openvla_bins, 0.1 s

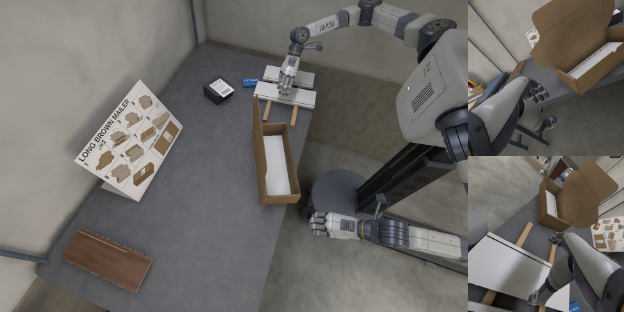R 275 -357 1212, 0 51 86, -35 81 -47, 96, tips 15 -22 118, 21 116 118, 4 117 119, -13 118 115, -26 108 100. L 313 232 861, -21 29 93, 95 29 13, 45, tips 15 -17 124, 21 -77 125, 4 -77 125, -13 -78 122, -27 -80 109. Base. Camera 982, 0 -50 -86

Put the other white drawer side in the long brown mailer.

128 135 144 127 125 125 255 128 128 128 128 128 128 128 128 128 128 128 128 128 128 128 128 128 128 128 128 128 118 128 128 128 128 128 128 128 128 128 128 128 128 128 128 128 128 128 128
